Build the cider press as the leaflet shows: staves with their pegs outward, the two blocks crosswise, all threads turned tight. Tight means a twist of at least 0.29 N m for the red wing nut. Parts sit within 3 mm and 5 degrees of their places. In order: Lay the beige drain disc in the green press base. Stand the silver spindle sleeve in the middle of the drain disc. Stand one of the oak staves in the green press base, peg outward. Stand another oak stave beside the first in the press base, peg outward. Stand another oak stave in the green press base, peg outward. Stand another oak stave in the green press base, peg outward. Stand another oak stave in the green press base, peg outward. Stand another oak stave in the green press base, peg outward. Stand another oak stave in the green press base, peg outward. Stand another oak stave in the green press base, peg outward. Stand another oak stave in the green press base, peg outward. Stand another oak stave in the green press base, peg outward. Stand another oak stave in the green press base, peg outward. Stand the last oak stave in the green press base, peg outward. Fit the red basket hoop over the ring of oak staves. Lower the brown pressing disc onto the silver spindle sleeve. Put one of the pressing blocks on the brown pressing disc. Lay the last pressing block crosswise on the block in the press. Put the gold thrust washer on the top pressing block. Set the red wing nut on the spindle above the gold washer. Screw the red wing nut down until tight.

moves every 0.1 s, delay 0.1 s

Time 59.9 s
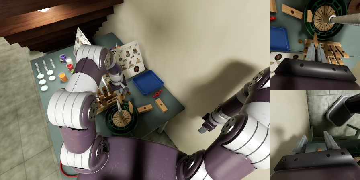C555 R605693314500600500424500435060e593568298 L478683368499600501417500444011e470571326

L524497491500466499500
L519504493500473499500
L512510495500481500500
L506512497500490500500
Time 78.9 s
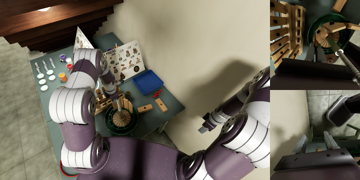C555 R605692314500600500424500435060e594568299 L466696361500600500556499417011e464577330

hold
L499499499500500500500
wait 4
L500499499500500500517
hold
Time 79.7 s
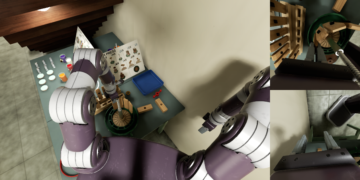C555 R605692314500600500424500435060e594568299 L466696361501600500556499417011e464577329

hold
hold
L499497499
L499492499
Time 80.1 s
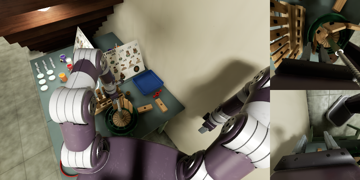C555 R605692314500600500424500435060e594568299 L466696361501600499556499417028e464577329

L500480499
L500466499
L497460499
L491463500500500500500
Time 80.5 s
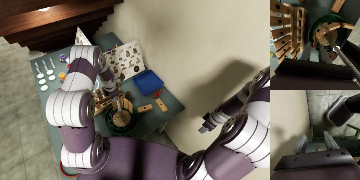C555 R605692314500600500424500435060e594568298 L466687361501600500556500417028e464570326

L481477502
L469498505
L458517508500500500506
L451529508
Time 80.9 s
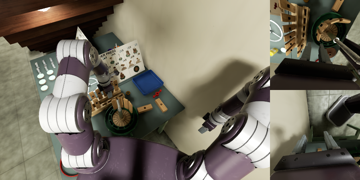C555 R605692314500600500424500435060e593568299 L458678363501600500556500417028e459564323

L450533507
L454532506
L463525505
L475516503
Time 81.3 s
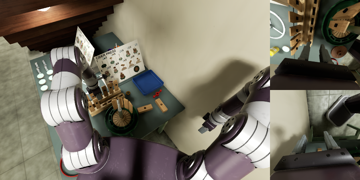C555 R605692314500600500424500435060e594568298 L438692366501600500556499417034e446576329

L486508501
hold
hold
L500499499500501501500
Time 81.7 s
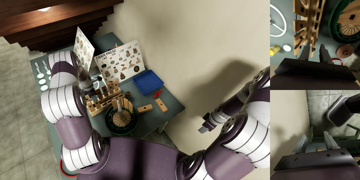C555 R605692314500600500424500435060e594568298 L431697367501600500556500417034e442581330

hold
hold
L500504500
L499510500
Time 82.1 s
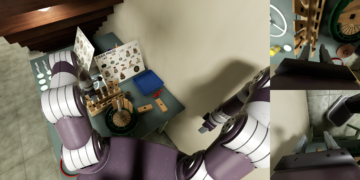C555 R605692314500600500424500435060e594568299 L431697367500600500555500416034e442581331

L499516500
L499520499501501500500
L500517499
L500511499501500501466
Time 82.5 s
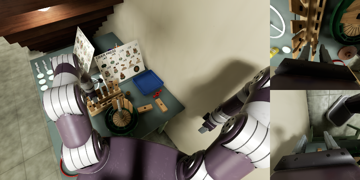C555 R605692314500600500424500435060e594568299 L430703368500600500554500416034e441587333

L500505499
L500501498500500500500
hold
hold
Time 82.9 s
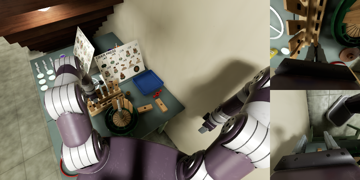C555 R605692314500600500424500435060e594568299 L430707368499600501554501416011e441590333

L500495499
L500488499
L500478499
L500470499500502500500
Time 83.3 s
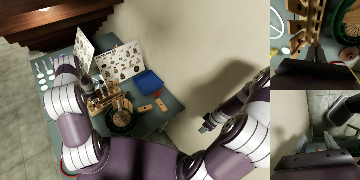C555 R605692314500600500424500435060e594568298 L430704367499600501554501416011e441588333

L503468497500508500500
L507470496499516500500
L512477494499529500500
L516485492499540500500
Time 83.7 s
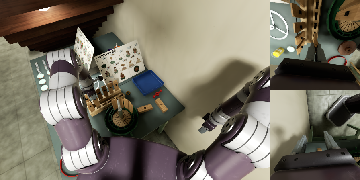C555 R605692314500600500424500435060e594568299 L432692367499600501543501410011e443577329

L518489490499547500500
L519491489499550499500
L520492489499551499500
L520492489500551499500
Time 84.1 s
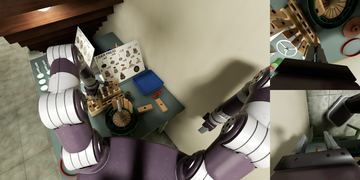C555 R605692314500600500424500435060e594568299 L439686363499600500476500403011e448571326

L520492489500551499500
L520493490499552500500
L519493489499552500500
L519492489500551499500
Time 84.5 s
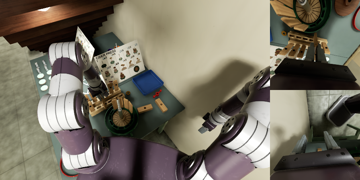C555 R605692314500600500424500435060e594568299 L449683359499600500414500449011e454567323

L519494490500550499500
L517498491499547500500
L513505492499536500500
L509511495500525500500
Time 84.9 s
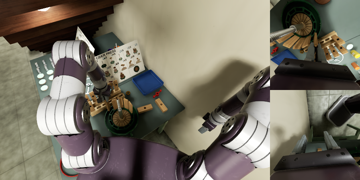C555 R605692314500600500424500435060e594568299 L457681355500600500402500522011e459564321

L504512497500514500500
L501510498
L500505498
L499501499
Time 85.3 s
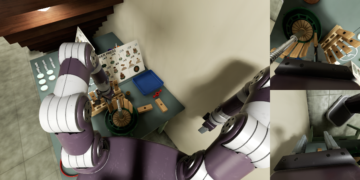C555 R605692314500600500424500435060e594568299 L460686353499600499411500545011e460567323

hold
hold
L499501499501500499500
L499504498
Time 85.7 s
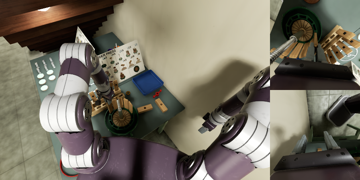C555 R605692314500600500424500435060e594568299 L459687354500600500411500545011e460567323

L499509498501500499500
L499512498
L499515499
L499516499
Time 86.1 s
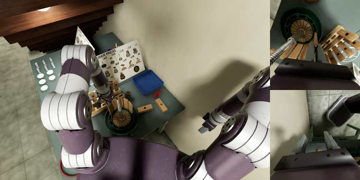C555 R605692314500600500424500435060e594568299 L459692353501600501411500545011e459570324

L500513499
L500508499
L500503499
hold
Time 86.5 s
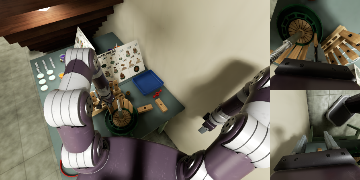C555 R605692314500600500424500435060e594568299 L459697353501600501411500545011e459575327

hold
L499501499
L499501499500501500517
hold
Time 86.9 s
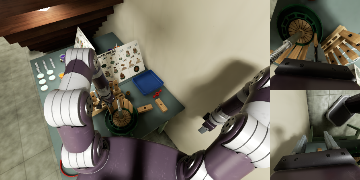C555 R605692314500600500424500435060e594568299 L459697353501600501411500545012e459575327

hold
hold
L500498499
L500494499
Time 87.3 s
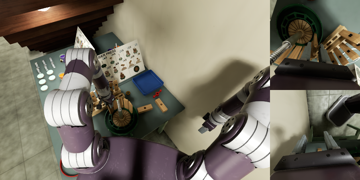C555 R605692314500600500424500435060e594568299 L459697353501600501411500545028e459575327

L499488499
L499477499
L499466499500499500500
L498461499500497500500
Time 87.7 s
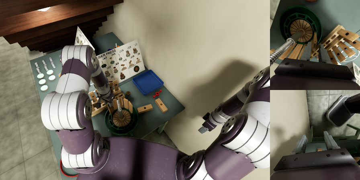C555 R605692314500600500424500435060e594568298 L459690353500600501411500545028e459571324

L496461500500493499500
L491472501499483499500
L485486502499472500506
L479500504499461500500
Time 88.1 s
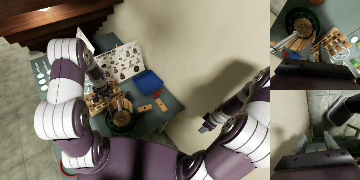C555 R605692314500600500424500435060e593568299 L456676354501600502404500527028e458560317

L475511504499453500500
L473515504499449500500
L473515504500448500500
L474515504500449500500
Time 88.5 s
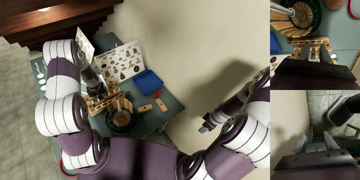C555 R605692314500600500424500435060e594568299 L446681356501600500410501457034e452563320

L474515504500449500500
L473516505500449501500
L473516505500450501500
L474516504500450500500
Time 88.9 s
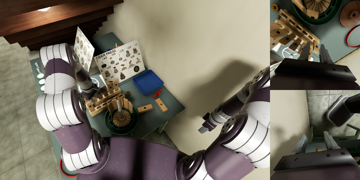C555 R605692314500600500424500435060e594568299 L434688358501600500466500406034e445570324

L474515504500451500500
L476513504500456501500
L480512503500462501500
L486508502501473501500
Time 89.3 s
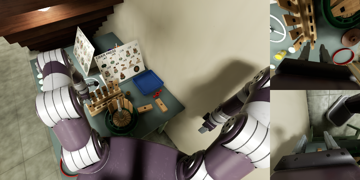C555 R605692314500600500424500435060e594568299 L423695360501600500536499407034e437577327

L491504501501484501500
L496501500500492501500
hold
L500499499
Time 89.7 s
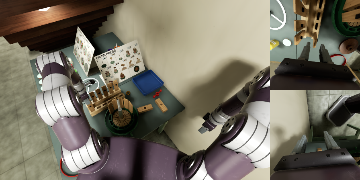C555 R605692314500600500424500435060e594568299 L420697361500600500556500417034e434580328

hold
L500500499
L500504499
L500509499
L500515499501501500500
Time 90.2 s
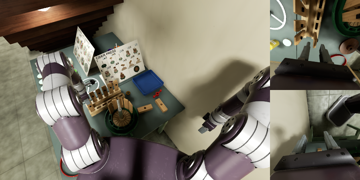C555 R605692314500600500424500435060e594568299 L420698361500600500555500417034e434581328

L500520499
L500517499
L500510499500500501466
L500504498
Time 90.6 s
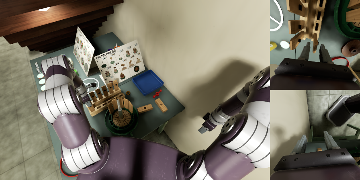C555 R605692314500600500424500435060e594568299 L420705361500600500555500416034e433587330

hold
hold
L500499499
L500496499
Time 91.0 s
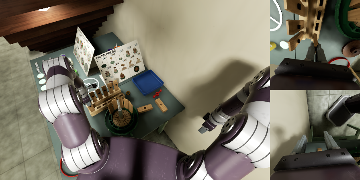C555 R605692314500600500424500435060e594568299 L420706361499600501555501416011e433588330

L500490499
L500479499
L501470499500501500500
L504468497500507499500
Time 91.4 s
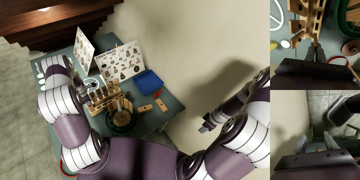C555 R605692314500600500424500435060e594568298 L420702360499600501555501416011e434584329

L508470494500515499500
L514477491500527500500
L519484487499538500500
Re500500501 L523489485499545500500e515488490
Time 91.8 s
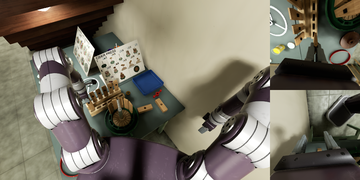C555 R605692314500600500424500435060e594568299 L423690359500600501533502406011e438573325

L525492484500549500500
L525493483500551500500
L525493483499552499500
L525493482499552499500
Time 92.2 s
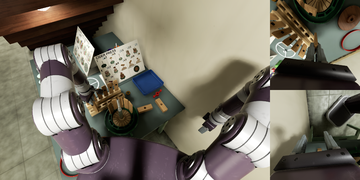C555 R605692314500600500424500435060e594567299 L434686352499600502462501407011e444567320

L525493483500551500500
L526495485500548500500
L527498486500543500500
L527503490500533499500
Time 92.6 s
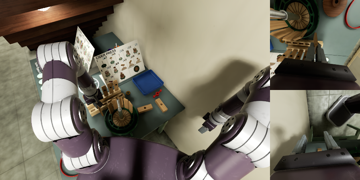C555 R605692314500600500424500435060e594567299 L445683345500600501408500460011e451563317

L524507494499521499500
L518508497499510500500
L512506499
L506503499
